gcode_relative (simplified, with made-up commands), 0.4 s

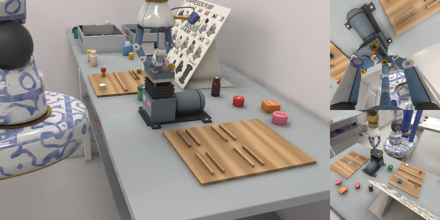R 398 -20 166, 1 -1 -100, -86 -52 0, 11, tips 0 -15 145, 9 7 147, -12 9 145. Base. Camera 167 -825 406, 28 87 -40, 96 -29 3

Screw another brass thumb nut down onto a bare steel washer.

G91 G1 X-0.7 Y-1.3 Z-0.2 A0.0 B0.0 C0.0 S0.0
M100 (thumb) 0.0 0.7 -1.6
M100 (middle) -1.9 -0.4 0.5
